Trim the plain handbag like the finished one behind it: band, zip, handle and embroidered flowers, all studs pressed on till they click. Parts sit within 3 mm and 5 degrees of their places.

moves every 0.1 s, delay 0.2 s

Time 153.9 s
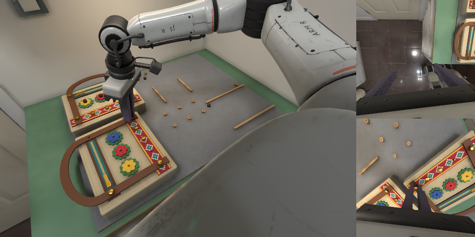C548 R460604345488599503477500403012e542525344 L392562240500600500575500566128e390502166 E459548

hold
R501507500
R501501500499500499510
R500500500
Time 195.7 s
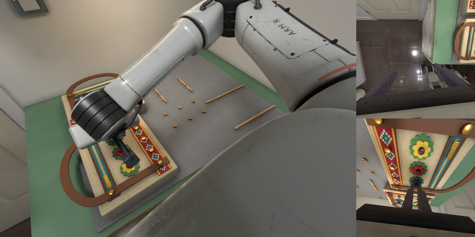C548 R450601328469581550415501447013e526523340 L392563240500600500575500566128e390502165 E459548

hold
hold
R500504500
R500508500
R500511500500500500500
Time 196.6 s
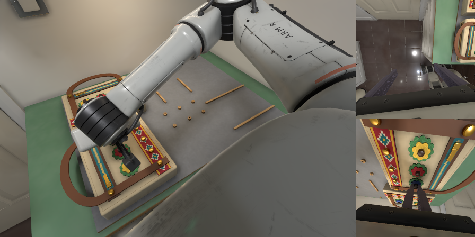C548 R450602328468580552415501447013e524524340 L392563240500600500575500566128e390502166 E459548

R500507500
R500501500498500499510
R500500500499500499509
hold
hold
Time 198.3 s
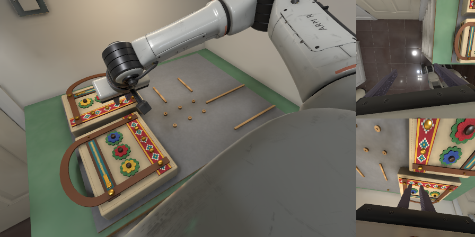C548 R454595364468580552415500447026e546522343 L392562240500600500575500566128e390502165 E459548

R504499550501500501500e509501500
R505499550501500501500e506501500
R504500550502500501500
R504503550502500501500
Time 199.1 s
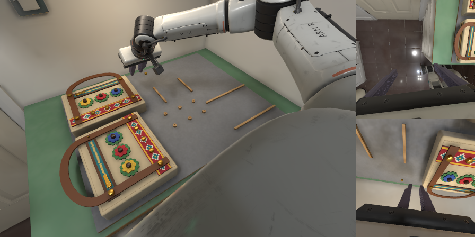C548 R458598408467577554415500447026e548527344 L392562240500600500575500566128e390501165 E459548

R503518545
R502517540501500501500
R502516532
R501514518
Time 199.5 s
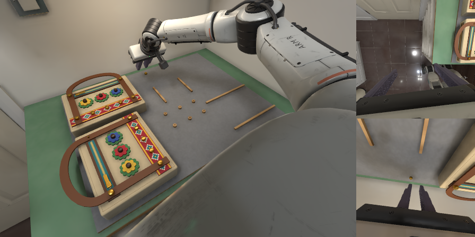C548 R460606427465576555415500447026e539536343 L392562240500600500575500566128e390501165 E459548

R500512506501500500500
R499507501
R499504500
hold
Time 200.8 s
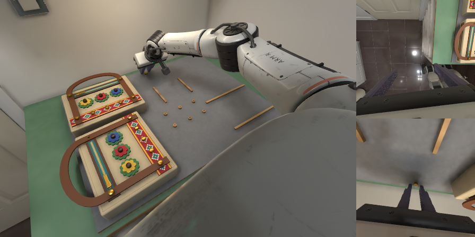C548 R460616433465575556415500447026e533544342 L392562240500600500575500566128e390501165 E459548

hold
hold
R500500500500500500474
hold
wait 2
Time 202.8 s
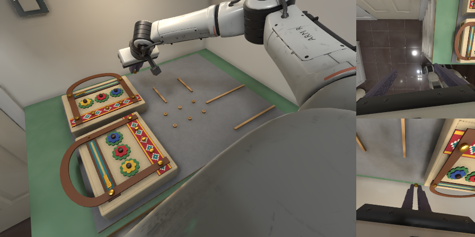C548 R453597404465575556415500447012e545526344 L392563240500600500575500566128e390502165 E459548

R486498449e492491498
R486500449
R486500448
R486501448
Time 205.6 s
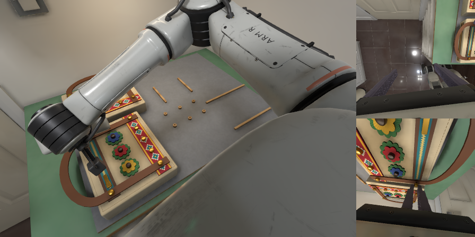C548 R432600328464575555415498447012e512525334 L392562240500600500575500566128e390501165 E459548

hold
hold
R500504500e497498498
R500508500
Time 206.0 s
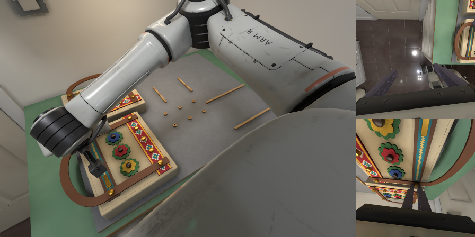C548 R432602328464575555415498447012e511525334 L392562240500600500575500566128e390501165 E459548

R500512500
R501515500
hold
hold
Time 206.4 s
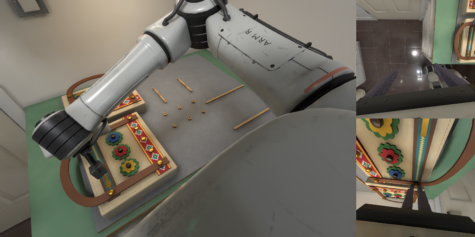C548 R431602328463574557415498447012e510526334 L392563240500600500575500566128e390502166 E459548

hold
R501507500
R501502500498500498510
R501500500
hold
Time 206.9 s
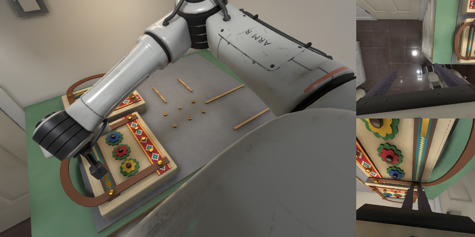C548 R432602328464574556415498447012e511525334 L392563240500600500575500566128e390502165 E459548

hold
hold
hold
R499498500
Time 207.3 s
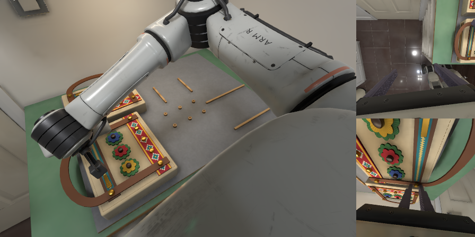C548 R432602328464575556415499447022e511525334 L392562240500600500575500566128e390502165 E459548

R499490500
R501481499499500500540
R508470493498500498540
R516464485496500497540
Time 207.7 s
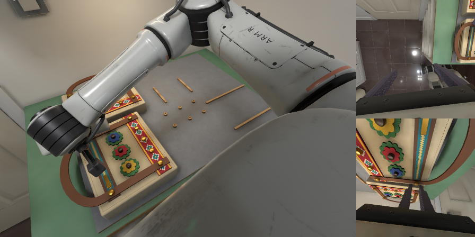C548 R432598327464575555415498447043e512523334 L392563240500600500575500566128e390502165 E459548

R525467476494500495540e512477500
R531474470492500494540e513479500
R530479471492500494540e512482500
R526483475493500494540
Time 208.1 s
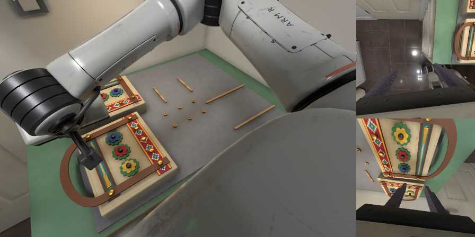C548 R442584318469582548415499447066e518513335 L392562240500600500575500566128e390502165 E459548

R519488482495500495540
R512493488496500497500
R506497494
R502499498
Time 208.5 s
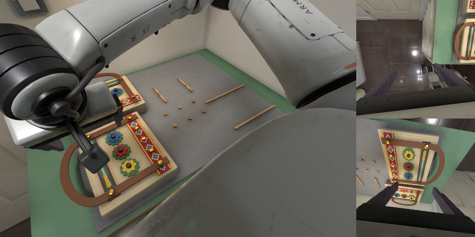C548 R450578309474587541415500447128e521509334 L392562240500600500575500566128e390502165 E459548

R500500499
hold
R500500500
hold
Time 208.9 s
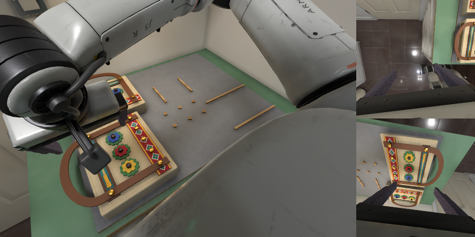C548 R451577309474588541415500447128e521509334 L392562240500600500575500566128e390502165 E459548

hold
hold
hold
hold
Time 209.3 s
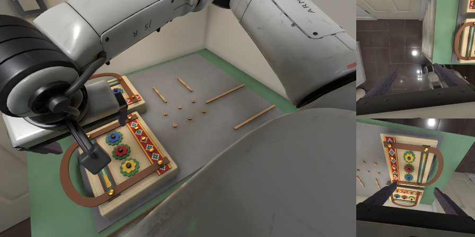C548 R451577309474588541415500447128e521509334 L392562240500600500575500566128e390502165 E459548

hold
hold
hold
hold
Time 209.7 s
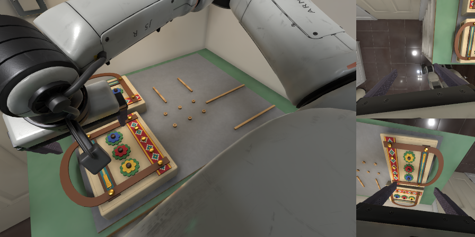C548 R451577309474588541415500447128e521509334 L392562240500600500575500566128e390502165 E459548

done
